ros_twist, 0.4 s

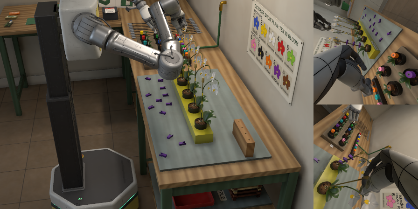R 548 -28 352, 33 -9 -94, 26 97 -1, 0, tips 18 40 122, 20 62 124, 7 48 68, -11 47 60. L 462 379 220, 50 4 -87, -8 100 0, 13, tips 16 -30 123, 18 -71 124, 7 -47 80, -11 -44 71. Base. Camera 133 -1901 1163, 12 83 -54, 99 -16 -2

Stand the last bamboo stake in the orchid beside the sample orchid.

right_twist: {linear: {x: 0.018, y: -0.013, z: -0.019}, angular: {x: 0.10, y: -0.04, z: 0.00}}
right_gripper: {position: 0.000}
right_thumb: {thumb_x: 0.000, thumb_y: 0.000, thumb_z: 0.000}
right_index: {index_x: 0.000, index_y: 0.000, index_z: 0.000}
right_middle: {middle_x: 0.000, middle_y: 0.000, middle_z: 0.000}
right_ring: {ring_x: 0.000, ring_y: 0.000, ring_z: 0.000}
left_twist: {linear: {x: 0.000, y: 0.000, z: 0.000}, angular: {x: 0.00, y: 0.00, z: 0.00}}
left_gripper: {position: 0.012}
left_thumb: {thumb_x: 0.000, thumb_y: 0.000, thumb_z: 0.000}
left_index: {index_x: 0.000, index_y: 0.000, index_z: 0.000}
left_middle: {middle_x: 0.000, middle_y: 0.000, middle_z: 0.000}
left_ring: {ring_x: 0.000, ring_y: 0.000, ring_z: 0.000}
cmd_vel: {linear: {x: 0.000, y: 0.000}, angular: {z: 0.000}}
